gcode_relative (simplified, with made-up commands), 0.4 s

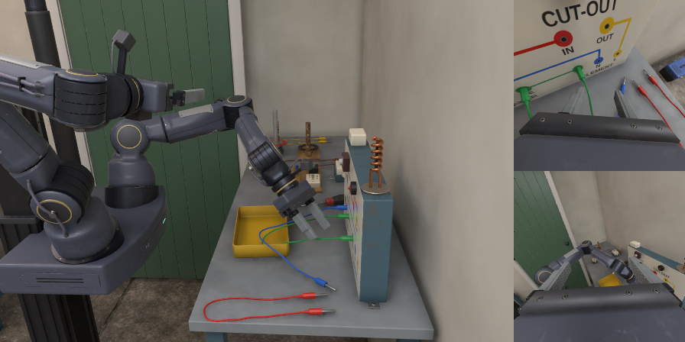R 329 -204 486, 32 94 -13, 93 -34 -12, 110. L 610 -51 101, 59 -35 -73, -51 -86 -1, 57. Base. Camera 573 -1003 625, -11 93 -36, 99 9 -5

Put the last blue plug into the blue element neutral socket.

T1 G91 G1 X-0.2 Y-0.4 Z0.0
T2 G91 G1 X-7.4 Y-66.0 Z-29.2 A0.0 B0.0 C-9.8 S59.6
